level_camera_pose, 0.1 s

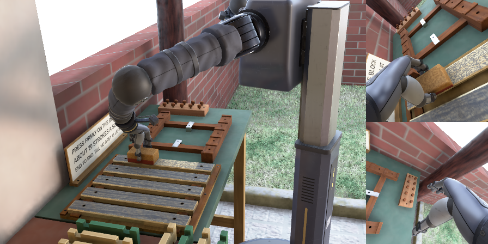R 111 406 1679, 0 100 0, -83 0 55, 96, tips 15 -12 123, 21 106 124, 4 106 125, -13 107 122, -28 104 102. L -175 648 1259, -1 100 0, -29 0 -96, 48, tips 13 -15 124, 24 -77 125, 6 -77 125, -10 -43 56, -22 -42 51. Base. Camera 691, -2 39 92, 100 5 0
R528602670500600500417500555096t500500500i500500500m500500500r500500500l500500500 L456662565499600500471500404048t500500500i500500500m500500500r500500500l500500500 B500500500

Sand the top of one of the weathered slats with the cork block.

L470663560500600500470500404033t506456485i498522495m500522493r500501500
